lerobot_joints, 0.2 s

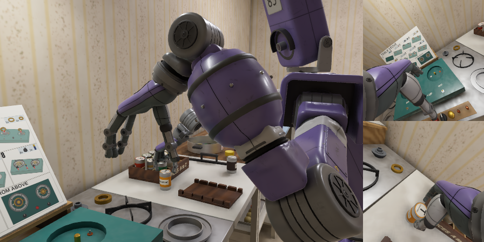R joints 111 32 -98 103 46 -72 82, 563 -59 922, 0 0 -100, 100 -2 0, 38, tips 15 10 124, 15 82 125, 6 44 74, -10 40 66. L joints 29 71 46 117 80 -106 13, 369 443 1146, 0 0 -100, -100 0 0, 96, tips 15 12 123, 21 -106 124, 4 -106 125, -13 -107 122. Torso joints 433. Base. Camera 124 882 1292, 36 -92 -17, -93 -36 -1
{"right_j1.pos": 110.5, "right_j2.pos": 32.0, "right_j3.pos": -97.8, "right_j4.pos": 103.0, "right_j5.pos": 46.2, "right_j6.pos": -72.2, "right_j7.pos": 81.9, "right_grip.pos": 39, "right_thumb_x.pos": 15.1, "right_thumb_y.pos": 10.2, "right_thumb_z.pos": 124.3, "right_index_x.pos": 14.6, "right_index_y.pos": 82.3, "right_index_z.pos": 125.4, "right_middle_x.pos": 5.9, "right_middle_y.pos": 43.7, "right_middle_z.pos": 74.0, "right_ring_x.pos": -9.8, "right_ring_y.pos": 40.4, "right_ring_z.pos": 65.7, "left_j1.pos": 28.9, "left_j2.pos": 70.6, "left_j3.pos": 45.8, "left_j4.pos": 117.4, "left_j5.pos": 80.0, "left_j6.pos": -106.1, "left_j7.pos": 13.3, "left_grip.pos": 100, "left_thumb_x.pos": 15.0, "left_thumb_y.pos": 12.0, "left_thumb_z.pos": 123.1, "left_index_x.pos": 21.1, "left_index_y.pos": -105.7, "left_index_z.pos": 124.2, "left_middle_x.pos": 4.0, "left_middle_y.pos": -106.2, "left_middle_z.pos": 125.3, "left_ring_x.pos": -12.6, "left_ring_y.pos": -106.9, "left_ring_z.pos": 121.5, "t1.pos": 432.6, "forward.pos": 0.0, "left.pos": 0.0, "turn_left.pos": 0.0}

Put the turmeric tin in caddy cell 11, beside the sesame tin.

{"right_j1.pos": 108.9, "right_j2.pos": 31.8, "right_j3.pos": -98.3, "right_j4.pos": 102.4, "right_j5.pos": 44.3, "right_j6.pos": -71.3, "right_j7.pos": 82.5, "right_grip.pos": 40, "right_thumb_x.pos": 15.1, "right_thumb_y.pos": 10.3, "right_thumb_z.pos": 124.3, "right_index_x.pos": 14.6, "right_index_y.pos": 81.7, "right_index_z.pos": 125.5, "right_middle_x.pos": 5.7, "right_middle_y.pos": 43.7, "right_middle_z.pos": 73.9, "right_ring_x.pos": -9.7, "right_ring_y.pos": 40.4, "right_ring_z.pos": 65.8, "left_j1.pos": 28.9, "left_j2.pos": 70.6, "left_j3.pos": 45.9, "left_j4.pos": 117.4, "left_j5.pos": 80.0, "left_j6.pos": -106.2, "left_j7.pos": 13.3, "left_grip.pos": 100, "left_thumb_x.pos": 15.0, "left_thumb_y.pos": 12.0, "left_thumb_z.pos": 123.1, "left_index_x.pos": 21.1, "left_index_y.pos": -105.7, "left_index_z.pos": 124.2, "left_middle_x.pos": 4.0, "left_middle_y.pos": -106.2, "left_middle_z.pos": 125.3, "left_ring_x.pos": -12.6, "left_ring_y.pos": -106.9, "left_ring_z.pos": 121.5, "t1.pos": 432.5, "forward.pos": 0.0, "left.pos": 0.0, "turn_left.pos": 0.0}
